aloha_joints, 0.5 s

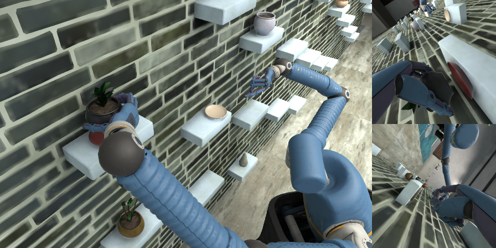R joints 111 138 -35 136 -10 38 63, 371 -474 1097, 99 -7 -12, 7 100 3, 0, tips 35 90 107, 30 118 142, 6 30 68, -9 28 62. L joints 145 12 -38 37 115 -84 -110, 929 49 1363, 68 -67 -29, 69 72 -5, 91, tips 16 4 146, 24 -100 142, 6 -103 142, -10 -98 137. Torso joints 21. Camera 782 659 1836, -9 -76 -64, -99 11 1
[2.529, 0.210, -0.664, 0.645, 2.016, -1.474, -1.921, 0.78, 0.016, 0.004, 0.146, 0.024, -0.100, 0.142, 0.006, -0.103, 0.142, -0.010, -0.098, 0.137, 1.945, 2.411, -0.618, 2.365, -0.174, 0.666, 1.106, 0.00, 0.035, 0.090, 0.107, 0.030, 0.118, 0.142, 0.006, 0.030, 0.068, -0.009, 0.028, 0.062, 0.021]

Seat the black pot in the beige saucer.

[2.463, 0.281, -0.673, 1.010, 2.006, -1.351, -1.675, 0.65, 0.016, -0.030, 0.148, 0.021, -0.073, 0.142, 0.006, -0.086, 0.141, -0.010, -0.090, 0.137, 1.944, 2.411, -0.620, 2.366, -0.175, 0.665, 1.105, 0.00, 0.035, 0.090, 0.107, 0.030, 0.118, 0.142, 0.005, 0.030, 0.068, -0.009, 0.028, 0.061, 0.022]
